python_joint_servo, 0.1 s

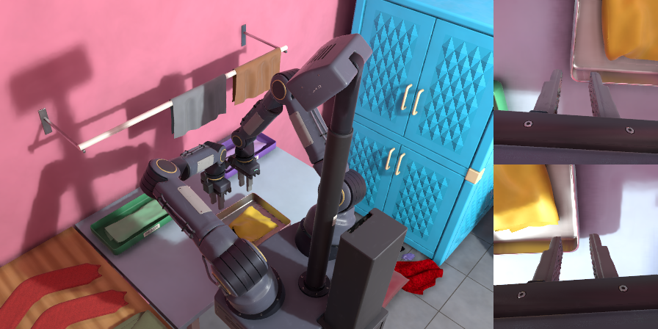R joints -7 52 -16 96 -13 36 -82, 482 -222 102, -5 0 -100, 100 -2 -5, 30. L joints -6 81 43 74 -68 69 -22, 482 -85 102, -6 0 -100, -100 1 6, 31. Torso joints 591. Base. Camera -486 721 1351, 54 -53 -65, -69 -72 2
right.servo_j([-0.116, 0.901, -0.286, 1.681, -0.226, 0.620, -1.427])
right.gripper.move(0.030)
left.servo_j([-0.099, 1.417, 0.756, 1.284, -1.193, 1.212, -0.384])
left.gripper.move(0.031)
torso.move(0.591)
base.move(0.000, 0.000, 0.000)

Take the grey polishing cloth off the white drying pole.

right.servo_j([-0.120, 0.888, -0.286, 1.685, -0.227, 0.628, -1.427])
left.servo_j([-0.100, 1.408, 0.760, 1.286, -1.187, 1.219, -0.386])
